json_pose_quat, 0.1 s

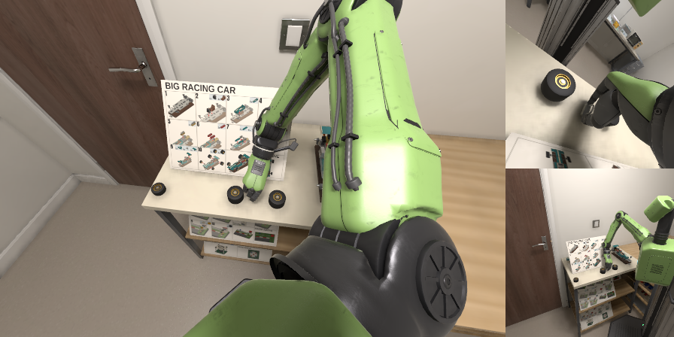R 356 -244 18, 14 10 -98, -59 81 0, 11, tips 15 29 124, 15 67 126, 7 44 67, -10 41 59. Base. Head -38 52. Camera 109 -46 555, 48 -38 -79, -61 -79 0
{"arm": {"position": [0.356, -0.244, 0.018], "rotation": [0.082, -0.310, 0.947, 0.028], "gripper": 0.011, "thumb": [0.015, 0.029, 0.124], "index": [0.015, 0.067, 0.126], "middle": [0.007, 0.044, 0.067], "ring": [-0.010, 0.041, 0.059]}, "base": [0.000, 0.000, 0.000], "head": [-0.662, 0.909]}

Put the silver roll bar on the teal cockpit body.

{"arm": {"position": [0.356, -0.244, 0.039], "rotation": [0.082, -0.310, 0.947, 0.026], "gripper": 0.000, "thumb": [0.015, 0.037, 0.123], "index": [0.016, 0.057, 0.123], "middle": [0.007, 0.044, 0.064], "ring": [-0.010, 0.041, 0.058]}}
